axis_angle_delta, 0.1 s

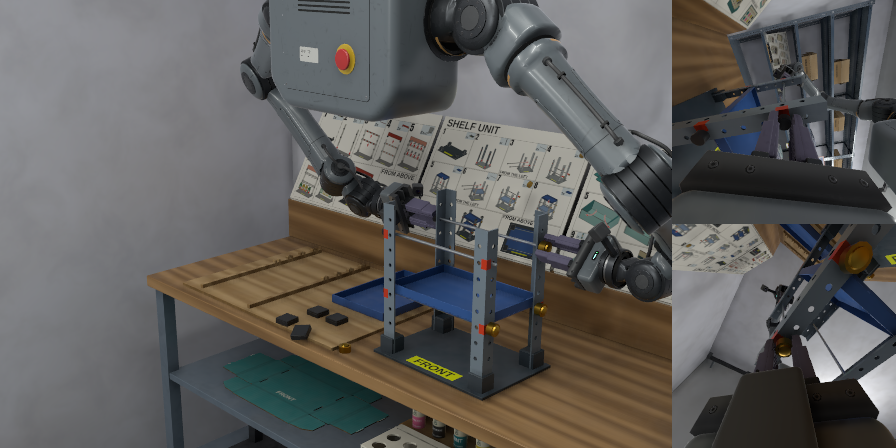R 263 -198 248, -4 100 0, -71 -3 -71, 24. L 254 82 248, 3 -100 0, -38 -1 93, 19. Base. Camera -996 -1154 754, 60 75 -28, 78 -63 -1

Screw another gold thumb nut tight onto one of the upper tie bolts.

right position: 0.0 0.1 0.0; rotation: -0.04 1.00 0.00 20.5; gripper: 1.8
left position: 0.0 0.0 0.0; rotation: 0.02 -1.00 0.00 20.7; gripper: 0.0
base: 0.0 0.0 0.0
